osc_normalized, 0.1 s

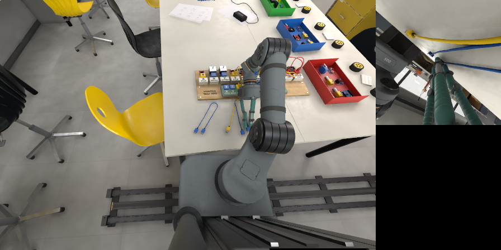R 345 -146 21, -87 -1 -50, 50 1 -87, 20. Base. Head 0 63. Camera 3 169 700, 45 0 -89, 0 -100 0

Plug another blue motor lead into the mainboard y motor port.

[0.000, 0.000, 0.031, -0.005, -0.020, -0.012, 1.00, 0.000, 0.000, 0.000, 0.000, 0.000]
